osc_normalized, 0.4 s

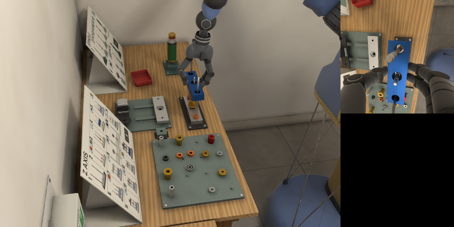R 674 -231 149, 14 4 -99, -99 0 -14, 43, tips 0 -32 176, 15 33 178, -15 33 178. Base. Camera 961 933 976, -12 -76 -64, -99 16 0

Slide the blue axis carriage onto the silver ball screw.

[-0.002, -0.002, -0.277, 0.000, 0.000, 0.000, 0.63, 0.000, 0.000, 0.000, 0.000, 0.000, 0.000, 0.000, 0.000, 0.000, 0.000, 0.000, 0.000]
